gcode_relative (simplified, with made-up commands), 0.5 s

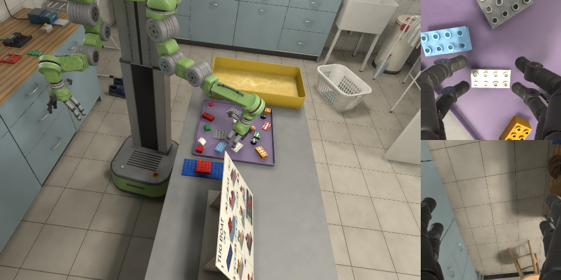R 427 -166 107, 0 0 -100, 0 100 0, 126, tips 18 -74 147, 18 74 147, -18 74 147, -18 -74 147. L 297 640 49, -7 -18 -98, -91 42 -1, 56, tips 18 36 147, 18 -36 146, -18 -36 147, -18 36 146. Base. Camera 1300 673 1044, -69 -11 -71, -24 97 8

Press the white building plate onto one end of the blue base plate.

T2 G91 G1 X-0.2 Y0.7 Z-23.3 A0.2 B0.4 C0.9 S56.7
